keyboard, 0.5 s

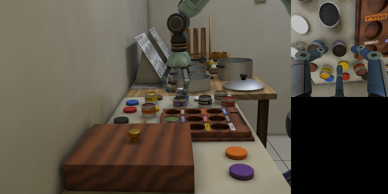R 118 284 1092, -1 100 0, -68 -1 -73, 68, tips 0 -42 146, 36 21 147, -36 21 146. Base. Camera 367, -2 27 96, 100 6 0

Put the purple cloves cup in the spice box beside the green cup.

> f23
